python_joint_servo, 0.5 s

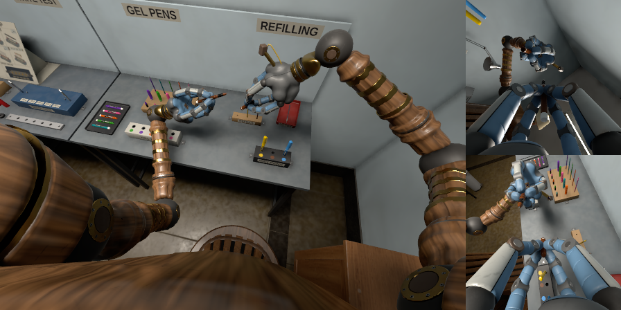R joints 40 65 -75 118 87 -75 130, 585 55 282, -2 65 -76, 52 -64 -56, 7, tips 0 -14 178, 14 0 178, 0 13 178, -14 0 178. L joints 22 9 1 96 125 -102 -154, 560 202 292, 0 -87 50, 100 0 -1, 6, tips 0 14 179, 13 0 178, 0 -12 179, -13 0 178. Torso joints 366. Camera 100 13 772, 47 11 -87, 22 -98 0
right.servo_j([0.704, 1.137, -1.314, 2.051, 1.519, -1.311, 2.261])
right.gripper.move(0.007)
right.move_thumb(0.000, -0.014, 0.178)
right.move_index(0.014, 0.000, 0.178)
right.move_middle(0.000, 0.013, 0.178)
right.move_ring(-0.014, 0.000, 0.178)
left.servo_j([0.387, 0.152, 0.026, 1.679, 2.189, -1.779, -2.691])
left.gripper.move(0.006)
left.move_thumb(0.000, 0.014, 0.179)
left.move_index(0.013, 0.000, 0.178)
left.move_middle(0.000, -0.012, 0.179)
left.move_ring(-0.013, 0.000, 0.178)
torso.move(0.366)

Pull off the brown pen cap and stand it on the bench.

right.servo_j([0.463, 1.288, -1.551, 1.808, 1.346, -1.481, 2.178])
right.gripper.move(0.000)
right.move_thumb(0.000, -0.007, 0.174)
right.move_index(0.004, 0.003, 0.173)
right.move_middle(0.001, 0.001, 0.171)
right.move_ring(-0.002, 0.000, 0.172)
left.servo_j([0.387, 0.152, 0.026, 1.681, 2.190, -1.780, -2.690])
left.gripper.move(0.000)
left.move_thumb(0.000, 0.006, 0.174)
left.move_index(0.002, 0.002, 0.172)
left.move_middle(-0.001, -0.002, 0.173)
left.move_ring(-0.003, -0.001, 0.173)
